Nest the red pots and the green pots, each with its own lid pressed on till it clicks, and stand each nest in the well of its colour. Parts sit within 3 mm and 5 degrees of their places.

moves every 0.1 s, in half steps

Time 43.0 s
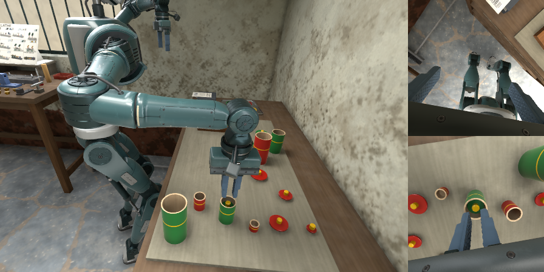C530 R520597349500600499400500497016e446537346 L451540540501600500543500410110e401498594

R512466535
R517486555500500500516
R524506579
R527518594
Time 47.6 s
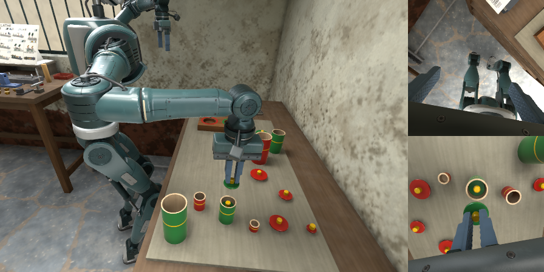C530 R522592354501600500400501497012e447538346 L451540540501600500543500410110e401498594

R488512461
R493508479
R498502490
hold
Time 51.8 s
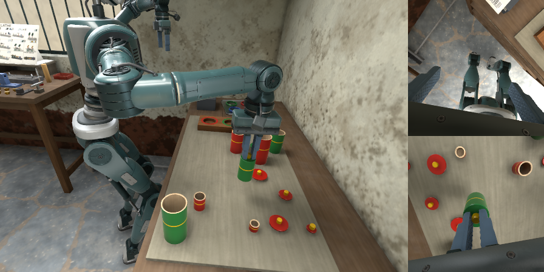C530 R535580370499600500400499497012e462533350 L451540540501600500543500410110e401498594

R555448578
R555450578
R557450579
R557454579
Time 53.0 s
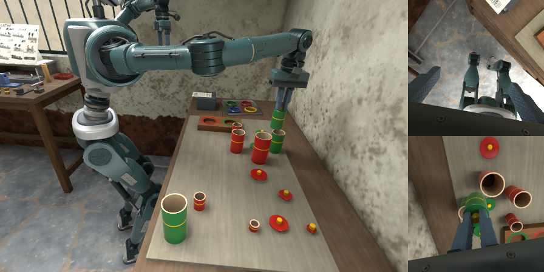C530 R571568422499600500400499497012e504521388 L451540540501600500543500410110e401498594

R546524570
R537534552
R526534533
R514524520
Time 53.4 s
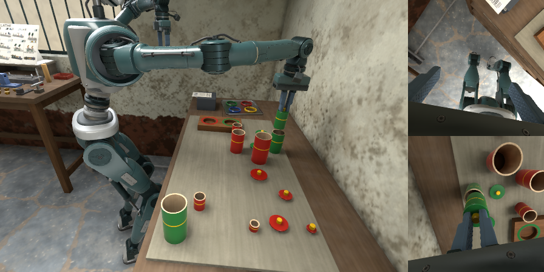C530 R578574433499600500400499497012e510524402 L451540540501600500543500410110e401498594

R506512510
hold
hold
hold
R500504496
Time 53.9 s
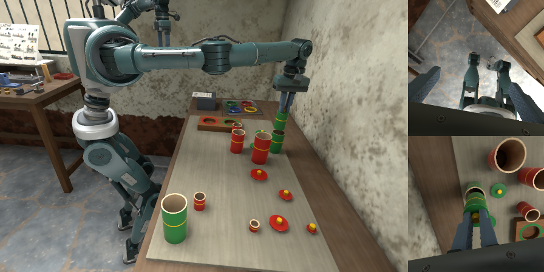C530 R579575433500600500400500497012e510524404 L451540540501600500543500410110e401498594

R501510494
R501514494
R502514496
R501512498
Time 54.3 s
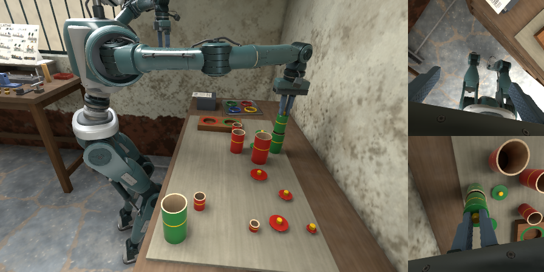C530 R579578432500600500400500497012e510525403 L451540540501600500543500410110e401498594

R500510500
R500506500
R500506500
R500508500
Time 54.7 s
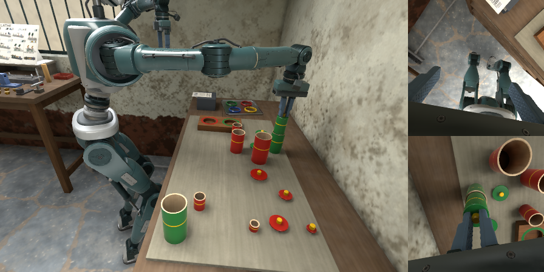C530 R579579432500600500400500497012e510526403 L451540540501600500543500410110e401498594

R498512499
R498518499
R500524500
R500534500
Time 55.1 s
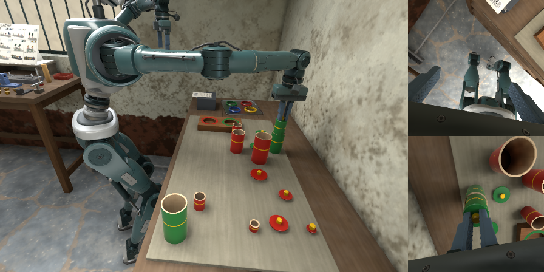C530 R579583432500600500400500497012e510528403 L451540540501600500543500410110e401498594

R500542500499500497500
R500554500
R500558500500500500500
R500550500
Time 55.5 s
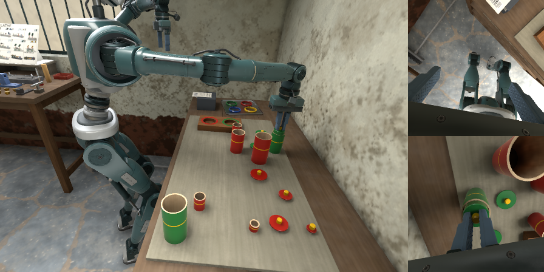C530 R579594432500600500400500497012e510532403 L451540540501600500543500410110e401498594

R500536500
R500522500
R500516500
R500512500
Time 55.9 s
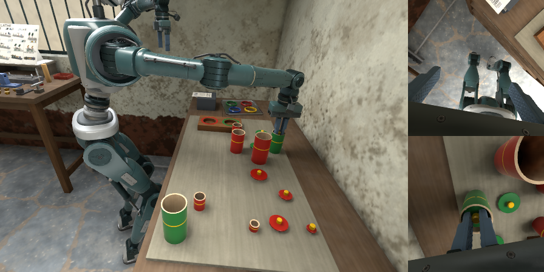C530 R579599432500600500400500497012e510535404 L451540540501600500543500410110e401498594

R500510500
hold
hold
R500500500500500500510
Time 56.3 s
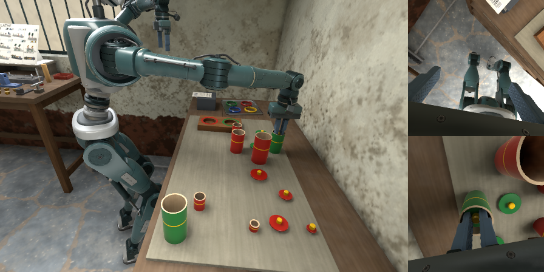C530 R579600432500600500400500497012e510536404 L451540540501600500543500410110e401498594

R500500500500500500504
hold
R500490500
R498478499
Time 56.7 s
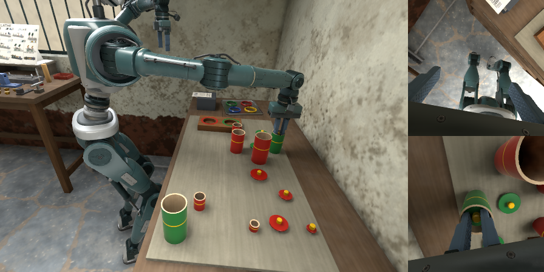C530 R579599432500600500400500497016e510535404 L451540540501600500543500410110e401498594

R497462501
R495452502497500501500
R481460506493500501500
R465478512487500500516
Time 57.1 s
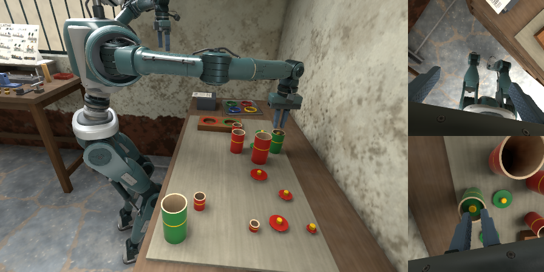C530 R576591433500600497400500497016e510531402 L451540540501600500543500410110e401498594

R449502517479500501500
R443520521476500499500
R446546520478500500500
R457562515484500501500e504512506
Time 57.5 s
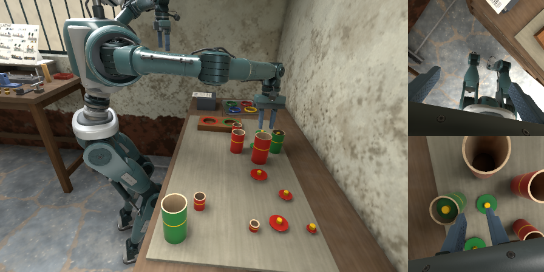C530 R565597437501598481400500497032e509531398 L451540540501600500543499410110e401498594

R469570509490500502500
R481562506496500500500
R487548505497500501500
R493530505
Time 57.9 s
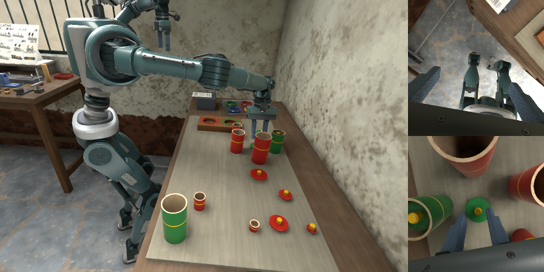C530 R561609438500597477400500497032e509535400 L451540540501600500543500410110e401498594

R496516503
hold
hold
hold
R499506497
